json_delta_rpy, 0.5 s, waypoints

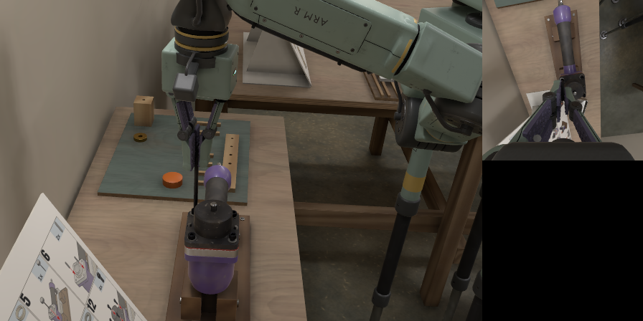R 701 122 267, 0 0 -100, -86 50 0, 4. Camera 898 758 666, -32 -79 -52, -94 34 6

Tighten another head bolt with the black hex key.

{"arm": {"position": {"x": 4.7, "y": -1.0, "z": -0.8}, "rotation": {"roll": 0.0, "pitch": 0.0, "yaw": 46.5}, "grip": 0.00}}
